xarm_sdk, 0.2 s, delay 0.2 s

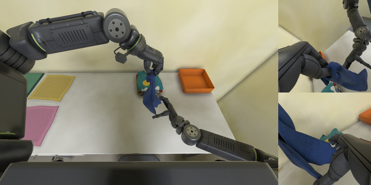R 388 -93 928, 36 90 -26, 93 -37 0, 81, tips 13 -25 95, 18 104 95, 4 104 96, -10 105 92, -25 101 75. L 414 -57 1138, 0 -10 -99, 0 99 -10, 2, tips 10 -28 106, 14 -42 105, 4 -43 105, -11 -39 103, -23 -40 92. Base. Head 0 54. Camera 126 -1 1423, 58 0 -81, 0 -100 0
right.set_servo_cartesian([388.4, -92.5, 927.9, -180.0, -74.9, 68.1])
right.set_gripper_position(850)
right.move_thumb(12.7, -25.3, 94.6)
right.move_index(17.6, 103.8, 94.8)
right.move_middle(3.6, 104.0, 96.4)
right.move_ring(-10.0, 105.1, 92.3)
right.move_little(-24.7, 100.9, 75.0)
left.set_servo_cartesian([414.2, -57.1, 1138.4, -174.2, -0.2, 179.8])
left.set_gripper_position(23)
left.move_thumb(10.4, -27.7, 105.7)
left.move_index(14.3, -42.0, 105.1)
left.move_middle(4.2, -43.1, 105.4)
left.move_ring(-10.7, -38.8, 102.7)
left.move_little(-23.3, -39.6, 91.5)
base.move(0.0, 0.0, 0.0)
head.move(-0.1, 54.3)

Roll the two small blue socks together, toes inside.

right.set_servo_cartesian([389.9, -89.7, 927.6, -180.0, -74.8, 68.1])
right.move_thumb(12.7, -21.7, 97.6)
right.move_index(17.6, 100.3, 97.8)
right.move_middle(3.6, 100.5, 99.4)
right.move_ring(-10.0, 101.6, 95.3)
right.move_little(-23.7, 97.4, 78.0)
left.set_servo_cartesian([414.2, -57.0, 1138.5, -174.2, -0.2, 179.8])
left.set_gripper_position(0)
left.move_thumb(15.1, -55.0, 94.9)
left.move_index(16.8, -29.3, 99.5)
left.move_middle(4.2, -37.0, 102.3)
left.move_ring(-10.6, -38.9, 102.5)
left.move_little(-22.9, -40.4, 91.5)
base.move(-0.1, 0.2, 0.0)
